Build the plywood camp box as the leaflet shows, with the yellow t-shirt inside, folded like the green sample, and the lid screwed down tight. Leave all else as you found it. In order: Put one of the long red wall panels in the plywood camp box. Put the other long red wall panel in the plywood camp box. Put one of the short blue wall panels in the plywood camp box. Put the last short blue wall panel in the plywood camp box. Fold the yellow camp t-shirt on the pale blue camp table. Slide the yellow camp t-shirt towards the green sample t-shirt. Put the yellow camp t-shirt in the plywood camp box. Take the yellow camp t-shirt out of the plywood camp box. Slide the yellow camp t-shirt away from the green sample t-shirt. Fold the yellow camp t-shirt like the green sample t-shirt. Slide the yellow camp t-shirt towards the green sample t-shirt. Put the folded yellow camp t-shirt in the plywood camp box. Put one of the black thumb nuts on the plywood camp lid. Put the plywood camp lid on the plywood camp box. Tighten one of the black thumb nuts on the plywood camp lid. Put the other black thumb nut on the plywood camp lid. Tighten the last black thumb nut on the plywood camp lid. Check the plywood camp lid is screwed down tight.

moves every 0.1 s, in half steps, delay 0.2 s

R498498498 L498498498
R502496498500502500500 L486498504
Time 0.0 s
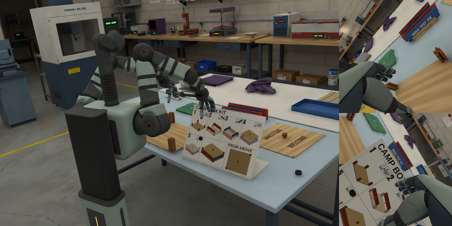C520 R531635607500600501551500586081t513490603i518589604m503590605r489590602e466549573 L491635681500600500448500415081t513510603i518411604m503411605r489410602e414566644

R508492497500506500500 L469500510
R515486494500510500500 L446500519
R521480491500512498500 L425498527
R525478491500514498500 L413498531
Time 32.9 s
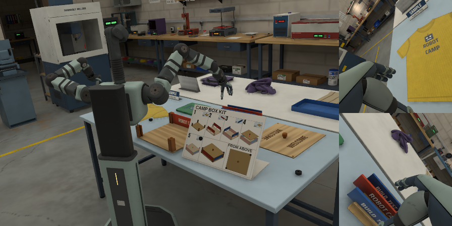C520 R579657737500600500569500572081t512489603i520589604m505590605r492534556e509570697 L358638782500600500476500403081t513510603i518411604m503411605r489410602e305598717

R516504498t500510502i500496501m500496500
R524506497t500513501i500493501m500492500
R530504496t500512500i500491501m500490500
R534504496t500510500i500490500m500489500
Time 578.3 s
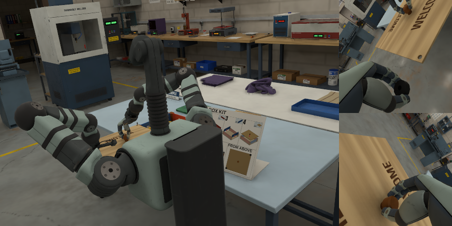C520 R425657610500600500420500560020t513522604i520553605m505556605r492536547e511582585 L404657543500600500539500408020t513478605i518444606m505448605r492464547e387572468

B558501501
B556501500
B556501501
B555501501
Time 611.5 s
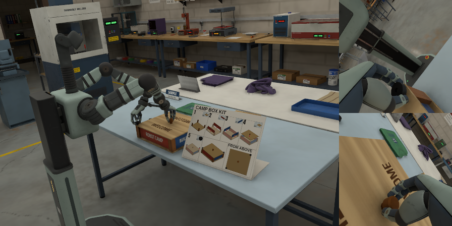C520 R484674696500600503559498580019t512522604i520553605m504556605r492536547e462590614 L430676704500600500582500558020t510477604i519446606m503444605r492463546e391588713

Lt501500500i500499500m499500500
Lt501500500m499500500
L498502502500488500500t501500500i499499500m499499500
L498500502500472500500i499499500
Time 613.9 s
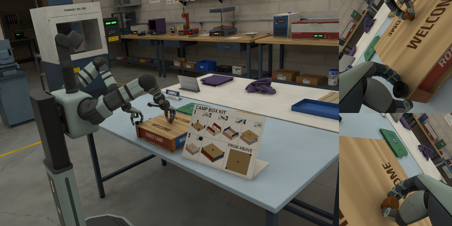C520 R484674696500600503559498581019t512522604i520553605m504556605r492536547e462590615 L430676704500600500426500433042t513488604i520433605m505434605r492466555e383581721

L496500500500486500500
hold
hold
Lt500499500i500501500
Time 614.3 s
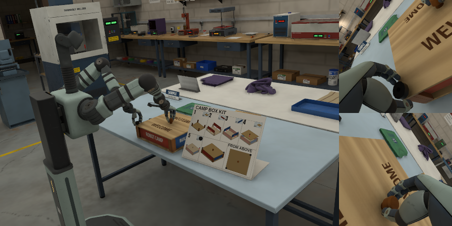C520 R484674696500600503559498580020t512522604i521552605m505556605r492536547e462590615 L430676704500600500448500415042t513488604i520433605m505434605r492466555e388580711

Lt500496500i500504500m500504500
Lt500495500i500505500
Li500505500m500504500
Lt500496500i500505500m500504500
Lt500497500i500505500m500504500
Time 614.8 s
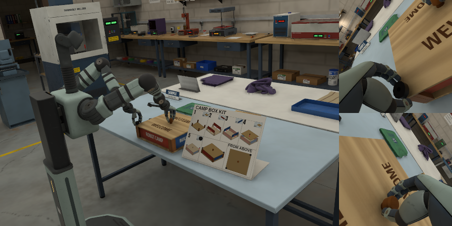C520 R484674696500600503560498580020t512522604i521552605m505556605r492536547e462590615 L430676704500600500448500414036t513485604i520437605m505436605r492466555e388580711

Lt500497500i500505500m500504500
Lt500502500i500505500m500504500
Li500505500m500504500
Li500505500m500504500
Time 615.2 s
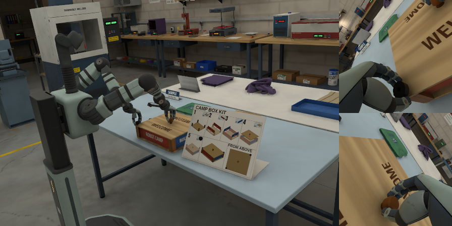C520 R484674696500600503560498580020t512522604i521552605m505556605r492536547e462590615 L430676703500600500448500415028t513482604i520443605m505441605r492466555e388580711

Rt502523492 Li500499500m500504500
Lm500504500
Lm500504500
Lm500504500
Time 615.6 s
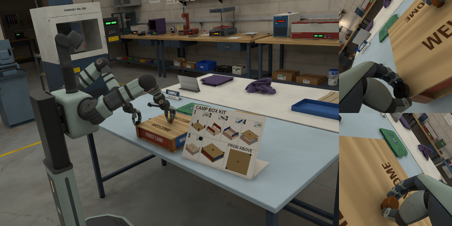C520 R484674696500600503559498580020t512522604i521552605m505556605r492536547e462590615 L430676704500600500448500415026t513485604i520446606m505446605r492466555e388580711

Lt500496500i500502500m500501500
Lt501485497i499507498m500505497r500500499
Lt501481496i499509497m500506496r500500497
Lt501482496m500507497
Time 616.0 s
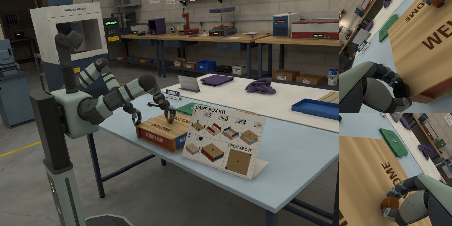C520 R484674696500600503559498580020t512522604i521552605m506556605r492536547e462590615 L430676704500600500448500415024t513484604i520445605m505449605r492466555e388580711

Lt502479494i499510497m500509496
Lt502476492i498511496m499510495r500500498
Lr500500498
Lr500500498
Lt503477493i499512496r500500498
hold
Lr500499498
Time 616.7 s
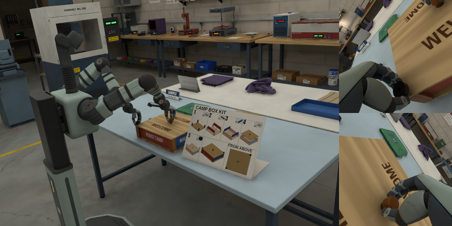C520 R484674696500600503559498580020t512522604i521552605m506556605r492536547e462590615 L430676703500600500448500415020t512480604i519446605m504449604r492466550e388581711

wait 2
L498500500500514500500m501509496r500499499
L498500500500530500500
Rt503523492 L498500500498550500500t503475492i498513496m500510496
L498500500498566500500t502477492i498512496m500509496
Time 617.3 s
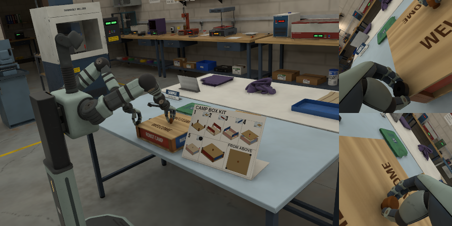C520 R484674696500600503559498580020t512522604i521552605m506556605r492536547e462590615 L430676704499600501442500418020t513481604i520447605m505450604r492464548e387580711

L498500500498572498500
L498500500500572498500m500509496
L498500500500574500500
L496500500500574500500
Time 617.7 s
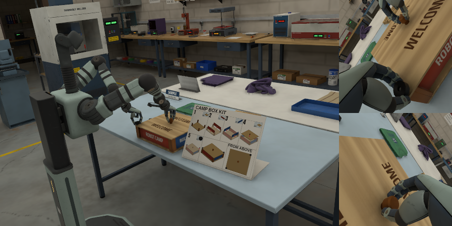C520 R484674696500600503559498580020t513522604i521552605m506556605r492536547e462590615 L431676704500600500411500454020t513480604i520446605m506450604r492464547e380579724

L496500500500574500500t502474491i498514495m499511495
L496500500500570500500t502471489i497516494m499513494
L496500500500544500500t503468487i497518493m499514493
L496500500500516500500
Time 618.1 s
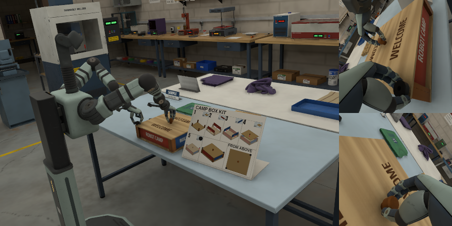C520 R484674696500600503559498580020t513522604i521552605m506555605r492536547e462590615 L431676704500600500400500507019t514480604i520446605m505450604r492464547e367583741

hold
hold
L498502498500532502500t501475491i498515494m501510495r500499499
L498502498500564502500t500477492i498515495m501509496
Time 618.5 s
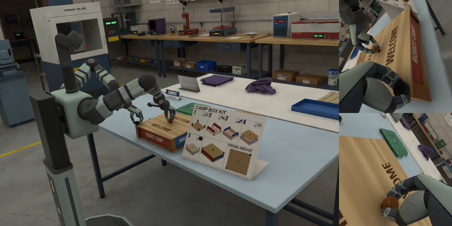C520 R483674696500600503559498580020t513522604i521552605m506555605r492536547e462590615 L431676704501600500402501520019t514479604i520446605m504450604r492464547e363585745

L496500498500576500500t501473490i497516494m500511495e488524520
L496500498500576500500t502470488i497518493m499513494
L496500498500576500500t502469487m499514493
L496500500500578500500i497519492
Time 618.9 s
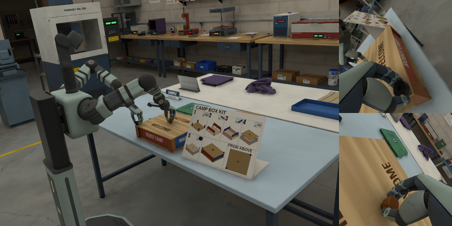C520 R484674696500600503559498580020t513522604i521552605m506555605r492536547e462590615 L431676703500600500419500559019t513479604i520446605m505449605r492463546e361588748

L496500500500576502500
L496500500500572502500
L498500500500544500500
L498500500500516500500
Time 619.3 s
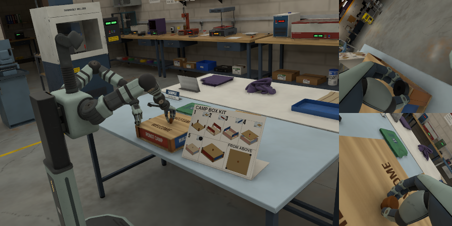C520 R484674696500600503559498580020t513522604i521552605m506555605r492536547e462590615 L431676703500600500464500593019t513479604i520446605m505449604r492463546e366589745

hold
Lt502472489i497517493m499513494
L498500498500502500500t501479493i498514495m500509496
L498500498500514500500m500509496
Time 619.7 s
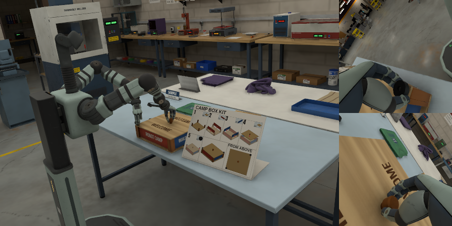C520 R484674696500600503559498580020t513522604i521552605m506555605r492536547e462590615 L431676703500600500476500597019t513479604i520446605m505449604r492463546e369589743

L498502500500528500500t502478493
L498502498500548500500i498513495
L498500498500562500500t502476492i498514495m500510496
L498500500500570500500t502473490i498516494m499511495
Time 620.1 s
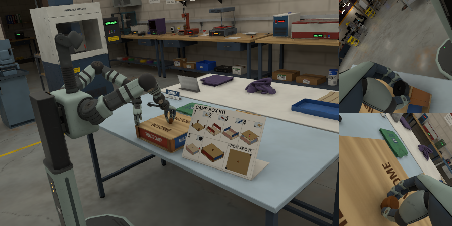C520 R484674696500600503559498580020t513522604i521552605m506555605r492536547e462590615 L431676703500600500491500600020t513480604i520446605m505449604r492463546e372589741

L498500500500572500500t502469488i497517493m499513494
L498500500500570500500t503468487i497518493
L498500500500572500500
L498500500500572500500
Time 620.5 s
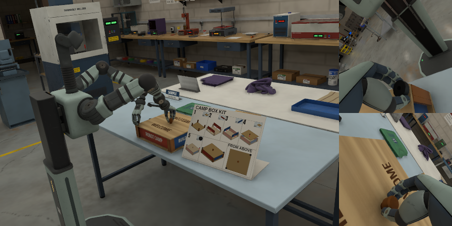C520 R484674696500600503559498580020t513522604i521552605m506555605r492536547e462590615 L430676703500600500541501591019t513479604i520446605m504450604r492463546e382588730

L498500500500568498500
L500500500502542498500
hold
L498500500500502500500i495519492
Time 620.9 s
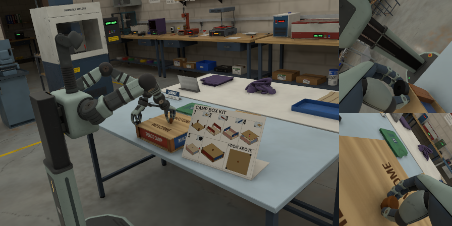C520 R484674696500600503559498580020t513522604i521552605m506555605r492536547e462590615 L430676703500600500580500560019t513479604i522446605m505450604r492463546e391589715

hold
Lt502476492i497515495m500510496
L500498498t500491498i501506498m500504498
L500496500t499500500i502500500m501500500
